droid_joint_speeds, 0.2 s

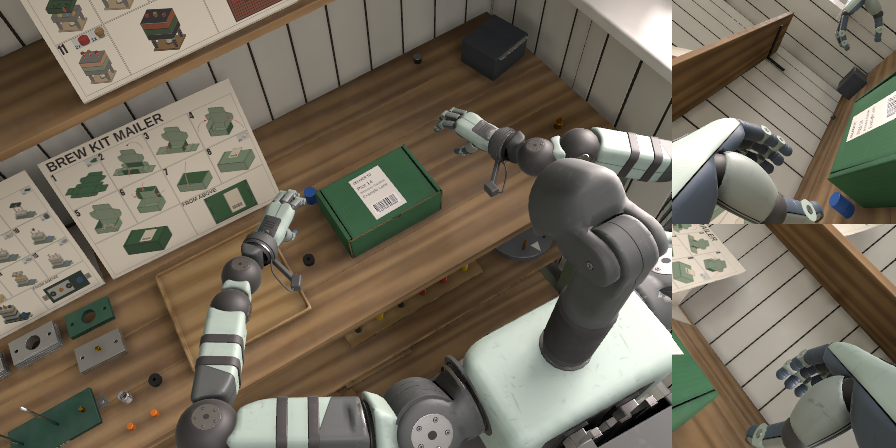R joints 63 59 121 126 27 44 -86, 555 -132 1015, 58 22 -78, 73 28 62, 50, tips 12 8 105, 18 71 105, 3 71 105, -10 71 102. L joints 129 69 37 109 -4 -14 -87, 550 218 1009, 41 -43 -81, -55 59 -59, 50, tips 13 -8 105, 18 -70 106, 3 -70 105, -11 -70 103. Torso joints 695. Base. Camera -107 309 2030, 50 -13 -85, -44 -89 -13

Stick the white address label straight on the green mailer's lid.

done
